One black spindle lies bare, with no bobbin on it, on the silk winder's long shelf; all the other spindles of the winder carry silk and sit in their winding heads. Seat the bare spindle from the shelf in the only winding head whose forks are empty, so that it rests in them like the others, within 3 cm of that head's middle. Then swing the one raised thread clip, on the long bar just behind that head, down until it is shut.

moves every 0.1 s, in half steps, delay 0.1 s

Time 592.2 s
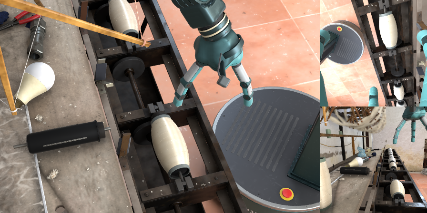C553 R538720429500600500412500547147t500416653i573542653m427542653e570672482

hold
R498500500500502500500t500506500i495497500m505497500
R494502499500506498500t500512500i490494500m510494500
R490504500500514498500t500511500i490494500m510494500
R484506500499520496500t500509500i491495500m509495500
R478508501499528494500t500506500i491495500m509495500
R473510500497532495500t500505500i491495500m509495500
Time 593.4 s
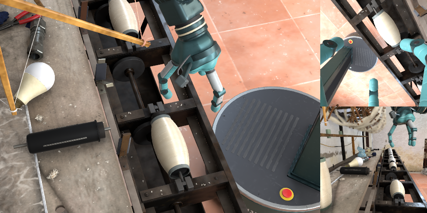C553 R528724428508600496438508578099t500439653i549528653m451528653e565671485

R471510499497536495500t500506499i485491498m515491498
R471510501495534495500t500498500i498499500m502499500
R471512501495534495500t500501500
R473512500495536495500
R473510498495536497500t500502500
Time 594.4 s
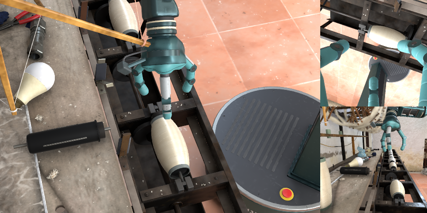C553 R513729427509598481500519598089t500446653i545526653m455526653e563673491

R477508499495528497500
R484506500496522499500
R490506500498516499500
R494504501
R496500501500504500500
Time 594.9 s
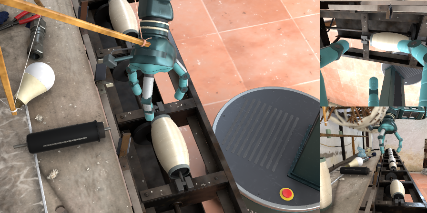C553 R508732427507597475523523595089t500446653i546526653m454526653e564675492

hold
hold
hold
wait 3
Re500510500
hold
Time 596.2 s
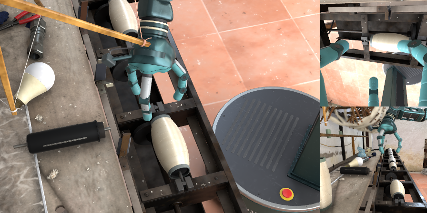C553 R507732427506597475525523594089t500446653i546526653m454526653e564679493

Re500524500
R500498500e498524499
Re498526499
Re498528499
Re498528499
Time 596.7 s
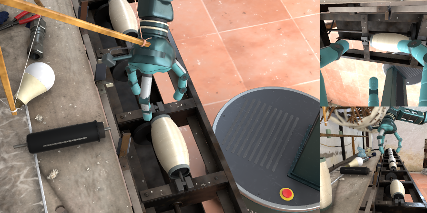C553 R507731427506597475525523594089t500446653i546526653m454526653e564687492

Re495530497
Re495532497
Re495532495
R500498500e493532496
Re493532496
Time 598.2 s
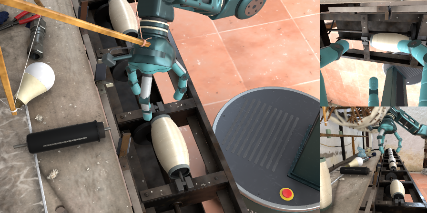C553 R507731427506597475525523594089t500446653i546526653m454526653e558711488

Re488524493
Re488522493
Re488522493
Re488522493
Re485520491
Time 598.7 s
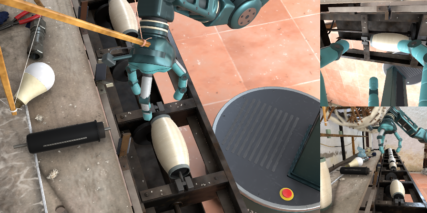C553 R507731427506597475525523594089t500446653i546526653m454526653e554717486

Re485520491
Re485520491
Re485520491
Re485520491
Re485518491
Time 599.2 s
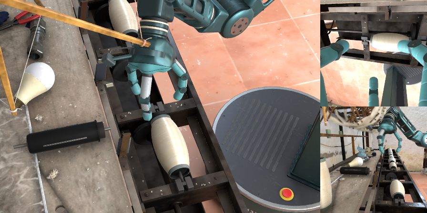C553 R507731427506597475525523594089t500446653i546526653m454526653e551722485

R500500500e485518491
Re488516493
Re488514493
Re488514493
Re488514493
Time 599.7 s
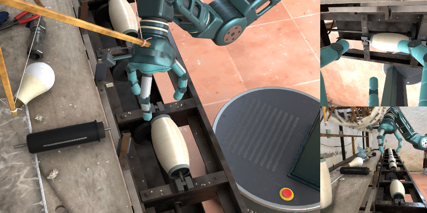C553 R507731427506597475525523594089t500446653i546526653m454526653e547727482

Re488514493
R500500500e488512493
Re490512494
Re493508496
Re493508496
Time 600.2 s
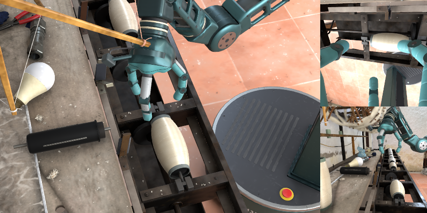C553 R507731427506597475525523594089t500446653i546526653m454526653e545730481

Re493508496
Re495506497
Re495504497
Re495506497
hold
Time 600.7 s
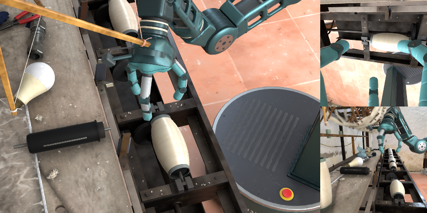C553 R507731427506597475525523594089t500446653i546526653m454526653e543731479

R500500500e498504499
Re498504499
hold
Re498502499
R500502500
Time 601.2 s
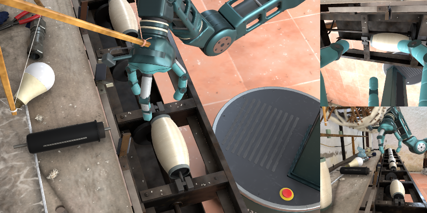C553 R507731427506597475525523594089t500446653i546526653m454526653e542732479

hold
hold
hold
R490504500500502500500
R478510501498508500500
R461516499496514501500
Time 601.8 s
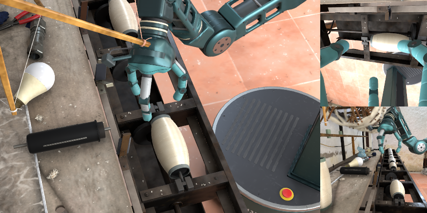C553 R507732427506597475525523594089t500446653i546526653m454526653e542732479

R448522498496520501500
R432528498496524501500
R421532497494528501500
R417534498492530502500
R417532498492532502500
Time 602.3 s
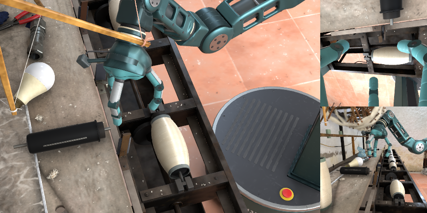C553 R489739426500595470545526585089t500446653i546526653m454526653e540732482

R415532498494532501500
R417532498494530501500
R427530497494526501500
R437524497495524503500
R454516497495518503500
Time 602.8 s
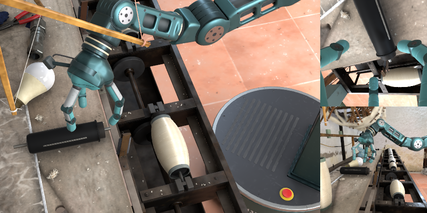C553 R468747425492594466565530570089t500446653i546526653m454526653e537726484

R470510497497512503500
R485504499
R494500499
hold
hold
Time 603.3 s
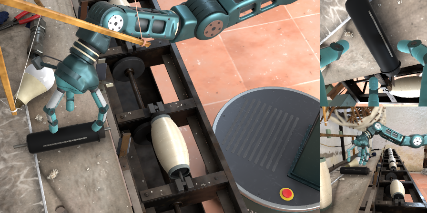C553 R462749425489593465570532564089t500446653i546526653m454526653e537723484

R499510496
R498522492
R497534488
R497542486
R496542484
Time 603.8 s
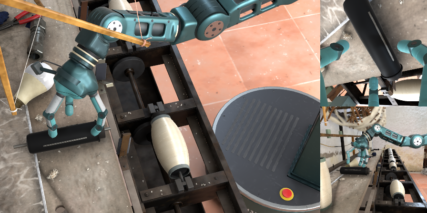C553 R462753423489593466570532564089t500446653i546526653m454526653e537724483

R497536486
R497524488
R498516492
R498508499
hold
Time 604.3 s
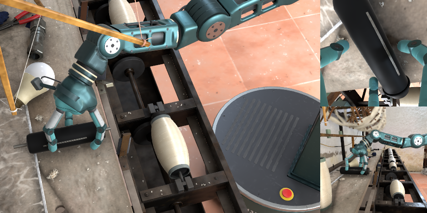C553 R461762420489593465570532564089t500446653i546526653m454526653e538723482

hold
R500500500t500503500i498499500m502499500
Rt500508500i493496500m507496500
Rt500512500i490494500m510494500
Rt500512500i490494500m510494500
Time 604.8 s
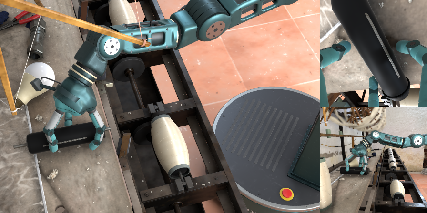C553 R461762420488593465570532564080t500452653i542524653m458524653e538723482

Rt500512500i489494500m511494500
Rt500506500i495497500m504497500
Rt500504499i494496498m505497498
Rt500507497i485492495m511494496
Rt500512495i479488492m517491493
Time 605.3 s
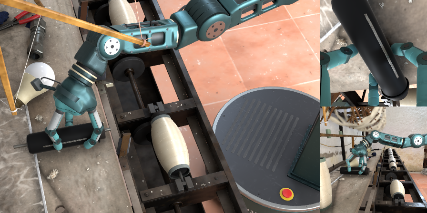C553 R461762420488593465570532564060t500463653i535520653m468519652e538723482

Rm515492495
Rt500509497i480488493m511494496
Ri480488493m509496497
Rm508497498
Ri480488493m509497497
Rt500507499i480488493m509498498
Ri480488493m509498498
R500496500i480487493m509498497
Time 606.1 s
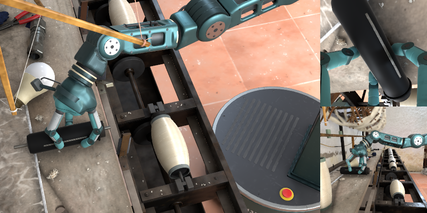C553 R461762420488593465570532564054t500467651i536521653m473516650e538723482

Ri480487493m510499497
Ri480487493m510499497
Ri480487493m510500498
Rt501507498i480487493m510500498
R502494501t501507498i480487493m510501498
R505486503t501506498i480487493m510501498
R505474505t501506498i480487493m510501498
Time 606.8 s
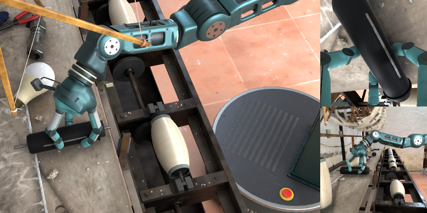C553 R461762420488593465570532564054t500467651i536521653m473516651e538723482

R508458506t501506498i480487493m510502498
R510446506t501506498i480487493m510502498
R512446507t501506498i480486493m509502498
R510452506t501506498i480486493m509503498
R507466504t501506498i480486493m509503498
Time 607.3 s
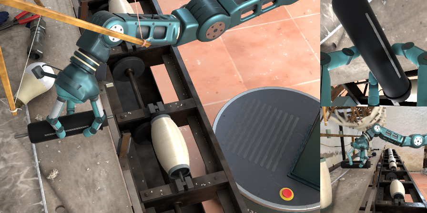C553 R463750422488593465570533564054t500467651i536521653m473516651e538723482

R505480503t501506498i480486492m510503498
R502492501t501506498i480486492m510504498
Rt501506498i480486492m510504498
R500498500t501506498i481486493m510504498
Rt501506498i481486493m510504498
R501498504500498500500t501506498i481486493m510504498
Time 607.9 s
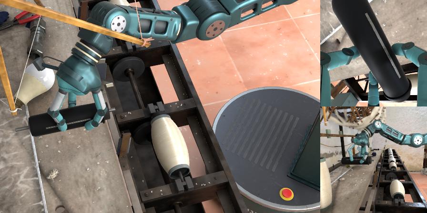C553 R464747422489593465570532564054t500467651i536521652m473516651e538722482

R504498507502496501500t501506498i481486493m510504498
R508498515503490503500t501506498i481485493m510504498
R513498521505482505500t501506498i481485493m510504498
R515498529510476506500t501506498i481485492m510504498
R519498535510472508500t501506498i481485492m510504498
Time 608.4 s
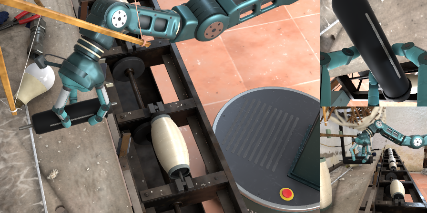C553 R466747426489594467562532571054t500467651i536521652m473516651e537724484

R520498540510470508500t501506498i481485492m510504498
R522500540512470507500t501506498i481485493m510504498
R522496538513470509500t501506498i481485493m510504498
R522498540513470509500t501506498i481485493m510505498
R520498540512470507500t501506498i481485493m510505498
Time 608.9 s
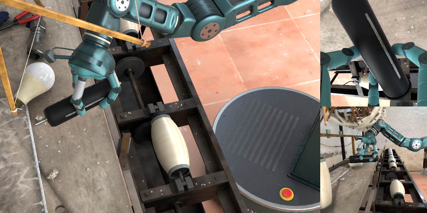C553 R472746437489596475535527590054t500467651i536521652m473516651e536730489

R520498540512470507500t501506498i481485493m510505498
R522498540510468508500t501506498i481485493m510505498
R522500538510468508500t501506498i481485493m510505498
R519498536512472507500t501506498i481484493m510505498
R518498533510476506500t501506499i481484493m509505499
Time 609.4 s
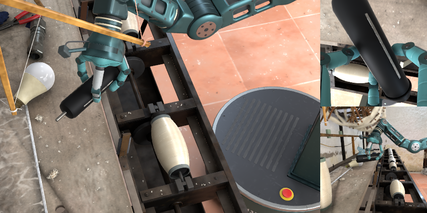C553 R477747447488597481509520598054t500467651i536521652m473516651e535733493

R514498525507480504500t501506499i481484493m509505499
R510500516505486503500i481484493m509505499
R507498511504492501500t501506498i481484493m510505498
Rt501506498i481484493m510505498
Rt501506498i481484493m510505498
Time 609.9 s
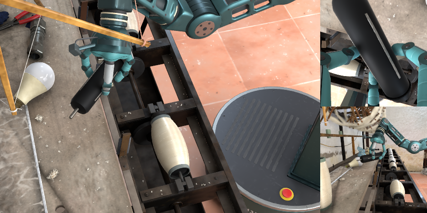C553 R479746452487598485495514599054t500467651i536521652m473516651e535734495

Rt501506498i481484493m509505499
Rt501506498i481484493m509505499
R500500500t501506498i481484493m509505499
Rt501506498i481484493m510505498
Rt501506498i481484493m510505498e502500501
Rt501506498i482484493m510505498
Rt501506498i482484493m509505498e504498501
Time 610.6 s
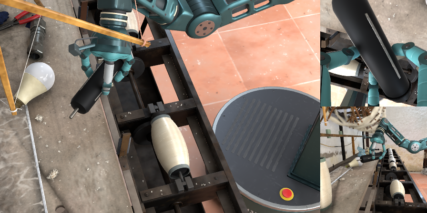C553 R479747452487598485495514599054t500467651i536521652m473516651e535734495

Rt501506498i482484493m509505499e504498501
R500498500t501506498i482484493m509505499e506494501
Rt501506498i482484493m509505499e507496502
Rt501506498i482484493m510505498e507494502
Rt501506498i482484493m510505498e507494502
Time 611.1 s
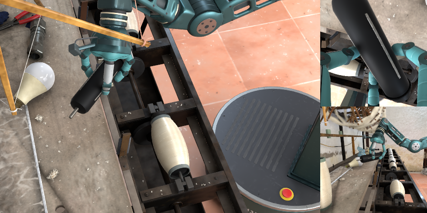C553 R479747452487598485495514599054t500467651i536521652m472516651e536732495

Rt501506498i482484493m510505498e509490502
Rt501506498i482484493m509505499e509490504
Rt501506498i482484493m509505499e509488504
Rt501506498i482484492m509505498e511488503
Rt501506498i482484493m510505498e511486503
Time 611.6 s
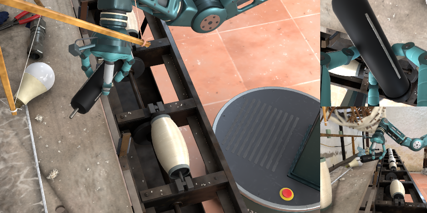C553 R479747452487598485495514599054t500467651i536521652m472516651e538729496

Rt501506498i482484493m510505498e511486503
Rt501506498i482484493m509505499e511486503
Rt501506498i482484493m509505499e511486503
Rt501506498i482484493m509505499e511484503
Rt501506498i482484493m510505498e511482503
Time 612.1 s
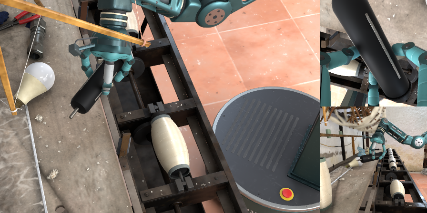C553 R479747452487598485495514599054t500467651i536521652m472516651e540726497

Rt501506498i482484493m510505498e511482503
Rt501506498i482484493m510505498e511482503
Rt501506498i482484493m509505498e511482503
Rt501506498i482484493m509505499e511480503
Rt501506498i482484493m509505499e511480503
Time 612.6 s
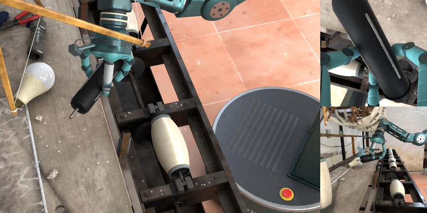C553 R479747452487598485495514599054t500467651i536521652m473516651e543719498

Rt501506498i482484493m509505499e511478503
Rt501506498i482484493m510505498e511478503
Rt501506498i482484493m510505498e511476503
Rt501506498i482484493m509505498e511476503
Rt501506498i482484493m509505499e509474504
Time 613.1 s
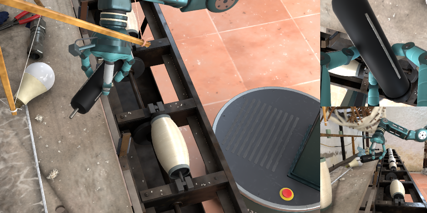C553 R479747452487598485495514599054t500467651i536521652m473516651e545713499

Rt501506498i482484493m509505499e509474504
R500498500499500502500t501506498i482484493m509505499e509474502
Rt501506498i482484493m510505498e509470502
Rt501506498i482484493m510505498e507466502
Rt501506498i482484493m509505498e507464502
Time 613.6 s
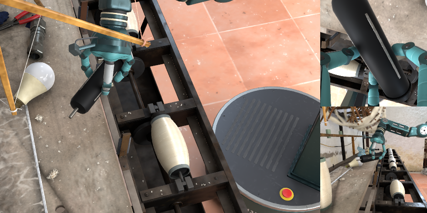C553 R479747452486598485495515599054t500467651i536521652m473516651e547707499

Ri482484493m509505499e504462501
Ri482484493m509505499e504462501
Ri482484493m509505499e502468501
Rt501506498i482484493m510505498e502472500
Rt501506498i482484493m510505498e500474500
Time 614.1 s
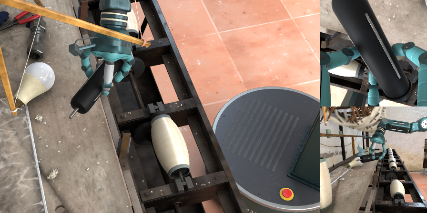C553 R479747452486598485495515599054t500467651i536521652m472516651e549697500

R500496500t501506498i482484493m509505498e500474500
Ri482484493m509505499e500478500
Ri482484493m509505499e500480500
R500496500500500500500i482484493m509505499
Rt501506498i482484493m510505498e500484498
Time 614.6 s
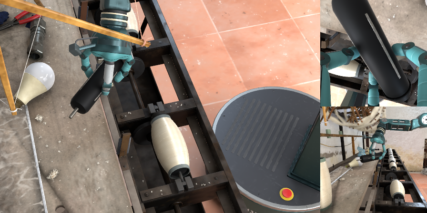C553 R479747452486598485495515599054t500467651i536521652m472516651e549691500

Rt501506498i482484493m510505498
Rt501506498i482484493m509505498e500488500
R502498501i482484493m509505499
Ri482484493m509505499
Ri482484493m509505499
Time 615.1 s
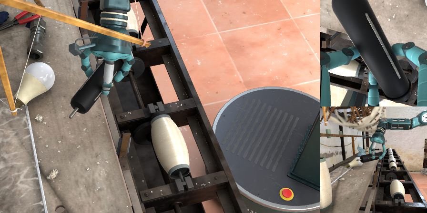C553 R479747452486598485495515599054t500467651i536521652m472516651e549688500

Ri482484493m510505499
Rt501506498i482484493m510505498
Rt501506498i482484493m510505498
R500498502t501506498i482484493m509505498
R504500507500496502500t501506499i482484493m509505499
R511504518501490506500t501506499i482484493m509505499
R518508531502484508500i482484493m509505499
R523512542500478510500t501506498i482484493m510505498
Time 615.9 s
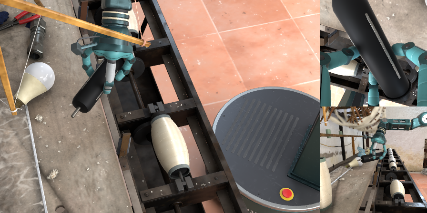C553 R480747453485598485492514599054t500467651i536521652m472516651e550690501

R527514553501472514500t501506498i482484493m510505498
R533518560502466516500t501506498i482483493m509505498
R536520561502466516500t501506498i482483493m509505499
R534520562502466516500t501506498i482483493m509505499
R534518564504466516500t501506498i482483493m509505499
